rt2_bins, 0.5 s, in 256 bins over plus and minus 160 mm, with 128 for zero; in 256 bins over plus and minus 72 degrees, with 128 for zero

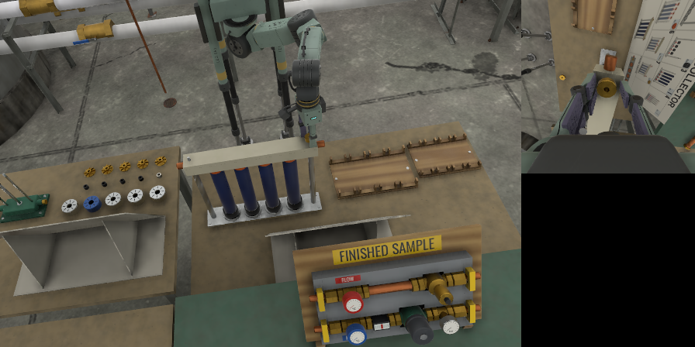R 809 162 1060, 0 0 -100, 99 17 0, 39. Base. Camera 1644 56 2007, -61 -5 -79, 10 99 -13

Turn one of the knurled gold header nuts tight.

0 128 128 128 128 128 175 202 128 128 128
